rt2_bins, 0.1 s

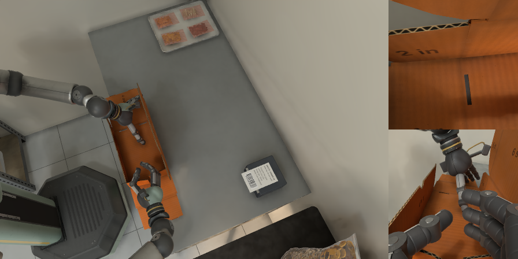R 470 -99 853, -1 99 -11, 97 3 23, 10, tips 0 -10 140, 23 19 145, 0 18 145, -23 19 145. L 538 131 766, 54 -6 -84, -20 -98 -6, 126, tips 0 103 125, 23 -102 129, 0 -102 129, -23 -102 128. Base. Camera 546 -430 1929, 14 35 -93, 92 -39 0

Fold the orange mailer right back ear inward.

0 129 128 128 127 126 129 203 128 126 129 128 129 128 128 128 128 128 128 128 128 128 128 128 128 128 0 128 128 128 128 128 128 128 128 128 128 128 128 128 128 128
